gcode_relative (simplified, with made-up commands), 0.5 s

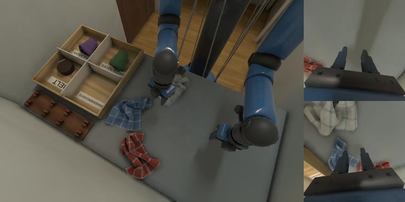R 442 -71 134, 11 -2 -99, 25 97 1, 34. L 478 208 116, 0 -10 -99, -6 99 -10, 41. Base. Camera 665 47 731, -31 -22 -93, -49 87 -4

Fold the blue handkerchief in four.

T1 G91 G1 X-8.2 Y-7.9 Z-4.7 A0.7 B0.9 C-7.6 S34.5
T2 G91 G1 X17.0 Y-52.9 Z0.4 A1.8 B-1.1 C-6.9 S37.7
